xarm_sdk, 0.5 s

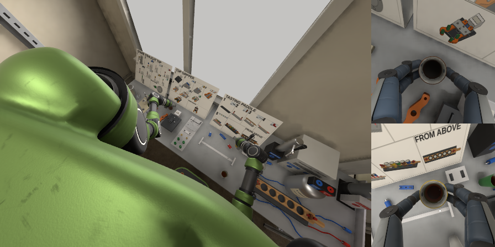R 514 -127 161, 43 -8 -90, -20 -98 -1, 40, tips 0 -29 146, 12 29 147, -12 28 147. L 537 522 60, 43 16 -89, 34 -94 0, 40, tips 0 29 145, 12 -29 146, -12 -28 147. Base. Camera 85 37 990, 37 25 -89, 57 -82 0
right.set_servo_cartesian([513.7, -126.6, 161.4, -179.7, -26.0, -11.9])
right.set_gripper_position(270)
right.move_thumb(0.0, -28.8, 145.6)
right.move_index(11.5, 28.5, 146.7)
right.move_middle(-11.5, 28.2, 146.5)
left.set_servo_cartesian([537.2, 522.4, 60.2, -179.8, -27.1, 19.8])
left.set_gripper_position(273)
left.move_thumb(0.0, 28.9, 145.0)
left.move_index(11.5, -29.2, 146.4)
left.move_middle(-11.5, -28.2, 146.6)
base.move(0.0, 0.0, 0.0)

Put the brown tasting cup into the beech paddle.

right.set_servo_cartesian([514.6, -126.9, 160.9, -179.6, -26.0, -11.9])
right.set_gripper_position(170)
right.move_thumb(0.0, -20.3, 144.0)
right.move_index(11.5, 21.3, 145.6)
right.move_middle(-11.5, 22.1, 144.8)
left.set_servo_cartesian([535.2, 503.8, 132.2, -179.9, -27.1, 19.6])
left.set_gripper_position(171)
left.move_thumb(0.0, 20.3, 142.7)
left.move_index(11.5, -21.8, 144.5)
left.move_middle(-11.5, -21.4, 145.1)
base.move(0.0, 0.2, 0.0)
